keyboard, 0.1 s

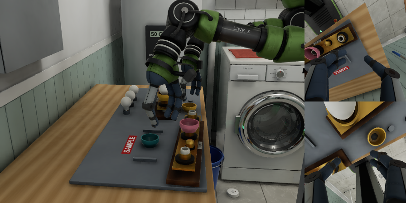R 137 356 1105, 0 100 -1, 55 1 83, 70, tips 0 -44 145, 12 43 147, -12 43 147. L 22 279 690, 0 100 0, -67 0 -74, 42, tips 0 30 146, 12 -29 147, -12 -29 146. Base. Camera 470, 0 33 94, 100 1 0

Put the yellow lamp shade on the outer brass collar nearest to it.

R> d2 f6 w18 L> x1
